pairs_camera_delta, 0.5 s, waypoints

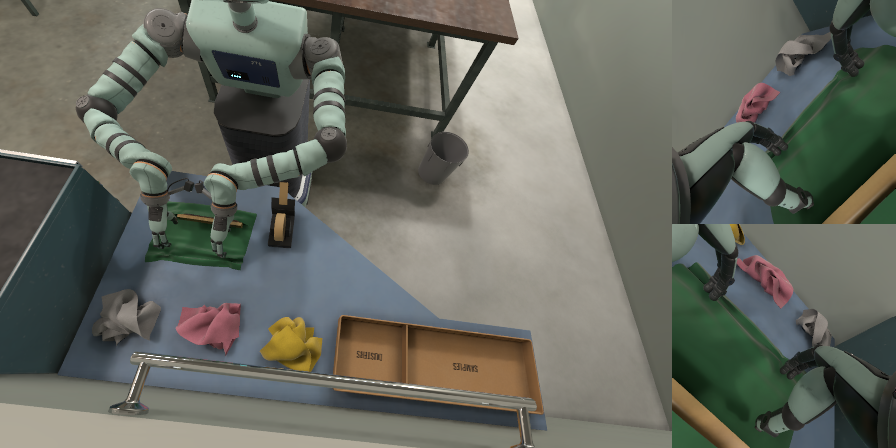R -478 25 876, -11 39 91, -12 91 -41, 59, tips 13 4 105, 18 74 105, 4 77 105. L -326 49 884, -10 39 91, 12 -91 40, 59, tips 13 -4 105, 18 -74 105, 3 -77 105. Base. Camera 875, 11 -43 -90

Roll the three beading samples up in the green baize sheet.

R: position x=-4 y=+17 z=-17 rotation rx=-1.2 ry=-0.5 rz=+0.0 grip=-13 thumb thumb_x=+0 thumb_y=+5 thumb_z=+0 index index_x=+0 index_y=-8 index_z=+0 middle middle_x=+0 middle_y=-10 middle_z=+0 | L: position x=-6 y=+15 z=-16 rotation rx=-1.3 ry=-0.5 rz=+0.0 grip=-13 thumb thumb_x=+0 thumb_y=-5 thumb_z=+0 index index_x=+0 index_y=+7 index_z=+0 middle middle_x=+0 middle_y=+10 middle_z=+0 | base forward=+0 left=+0 turn_left=+0.0
